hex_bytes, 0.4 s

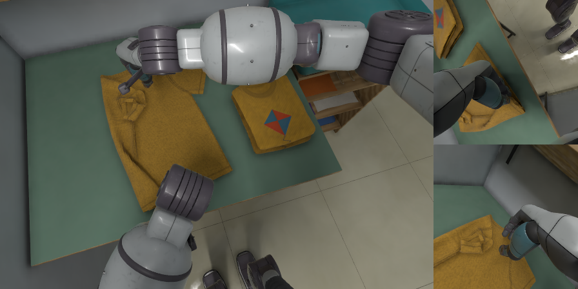R -202 602 452, -4 99 10, -65 -10 75, 25, tips 22 36 153, 30 81 154, 6 82 154. L -124 686 131, -70 71 0, -62 -61 -49, 0, tips 19 -51 153, 30 -63 155, 6 -58 153. Base. Camera 721, 2 93 38, 100 -2 0

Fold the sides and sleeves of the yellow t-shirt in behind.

9978BD8B6849802A17D497F87B381280081F80A80380C80B800800800800800800FFF800800800800800800800800800800800800
